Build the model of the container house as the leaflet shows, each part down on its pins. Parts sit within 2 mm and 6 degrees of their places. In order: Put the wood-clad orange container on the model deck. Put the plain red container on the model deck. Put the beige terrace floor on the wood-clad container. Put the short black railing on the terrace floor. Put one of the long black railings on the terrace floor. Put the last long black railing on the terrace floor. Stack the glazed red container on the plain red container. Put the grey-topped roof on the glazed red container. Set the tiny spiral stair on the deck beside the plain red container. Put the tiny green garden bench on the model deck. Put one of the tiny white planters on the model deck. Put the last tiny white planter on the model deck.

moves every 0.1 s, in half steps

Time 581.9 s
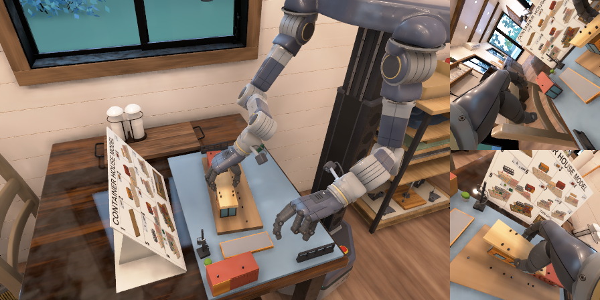C537 R501667422500600502402500482051t516513624i523579625m506579625r490543556l478542551e528631504 L544652363469590470592536513068t516495625i524412626m506412626r490460566l478461559e631646432

R501506501506494500500
R501508501t500523496i500489499
R501508501501498499500
R501510501
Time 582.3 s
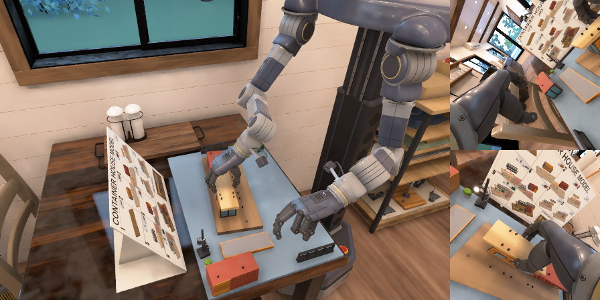C537 R501668422500600505402501479051t516513624i524579625m506579625r490543556l478542551e528630504 L544652363469590470592536513068t516495625i524412626m506412626r490460566l478461559e631646432

R501508501
R500506503
R500504503
R500504503
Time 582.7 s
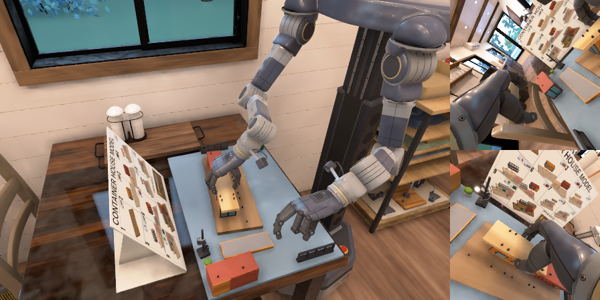C537 R501670422500600505402501479051t516513624i524579625m506579625r490543556l478542551e528631504 L544652363469590470592536513068t516495625i524412626m506412626r490460566l478461559e631646432

hold
hold
Rt501522496i499490498m499490498
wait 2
Rt500511499i500495500m500495499
R500498503t500499500i500500501m501500500
Rt500498500i500501500m500501500
R500498503t500498500i500502500m500503500
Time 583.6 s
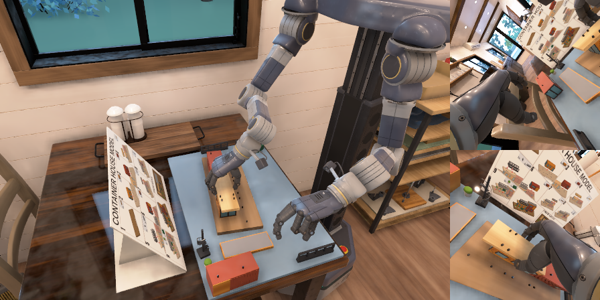C537 R501670422500600505402501479054t516511624i524580626m506580625r490543556l478542551e529631504 L544652363469590470592536513068t516495625i524412626m506412626r490460566l478461559e631646432

Rt500497500i500504500m500504500
R501496501t500493500i500508500m500508500r500499502l500499501
R501488501t500494500m500506500r500500504l501498505
R501480501t500497500r500499504l500499503
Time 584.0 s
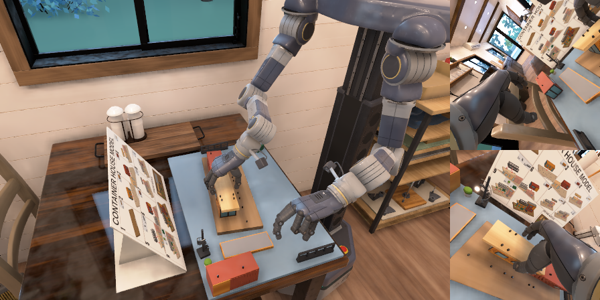C537 R501669422500600505402502479067t516505624i524587625m506587625r490542558l478541553e528630504 L544652363469590470592536513068t516495625i524412626m506412626r490460566l478461559e631646432

R501474501r500497504l501498505
R501470501r500498504l501499504
R501472501r500499505l501499504
R500480503e490490496
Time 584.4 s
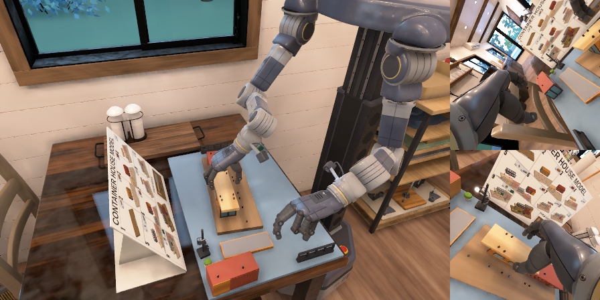C537 R501663422501600505402502479068t516505624i524588625m506588625r490540564l479539558e527629503 L544652363469590470592536513068t516495625i524412626m506412626r490460566l478461559e631646432

R500490503
Rr500500501l500500501
hold
hold
R502494504t500502500i499499500m500499500
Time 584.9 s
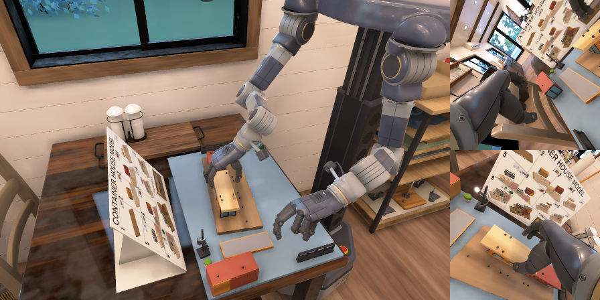C537 R501662422500600505402501479068t516505624i524588625m506588625r490540566l478539560e526628502 L544652363469590470592536513068t516495625i524412626m506412626r490460566l478461559e631646432

R502488510500498500500t500510500i499495500m500495500r500500499l500500499
R507486522499492501500t499504500i500496500m500497500r500500501l501500500
R510488536499486501500t500508500i500495500m500496500r500500499l500500499
R512492552496470502500t501518498i500490500m500490499r500500497l500500498
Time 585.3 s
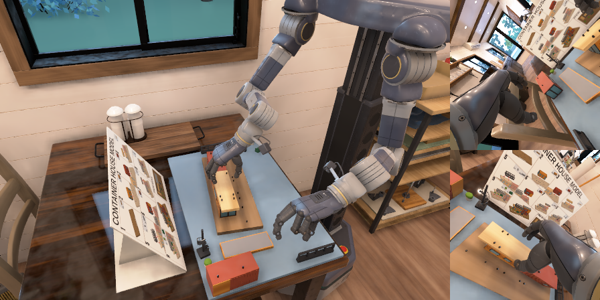C537 R502660426500600504404501474058t515511624i524584625m506584625r490540566l479539559e527631507 L544652363469590470592536513068t516495625i524412626m506412626r490460566l478461559e631646432

R512496560493454505500t500499500i500499500m500499500r500500501l500500501
R513500556492446506500r500500501l501500501e538542600
R513502548490446507500r500500502e550536590
R511502541489446509500e565532580
